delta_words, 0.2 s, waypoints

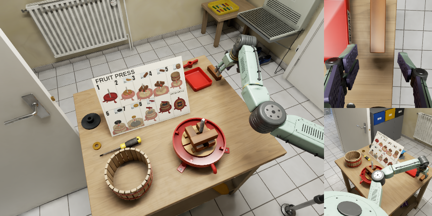R 310 765 838, -15 93 34, 92 0 40, 63. Base. Camera 857, -3 80 60, 100 4 0

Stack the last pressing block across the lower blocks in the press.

R left 3 down 11 away 4 tipaway 0 close 9 B500500500
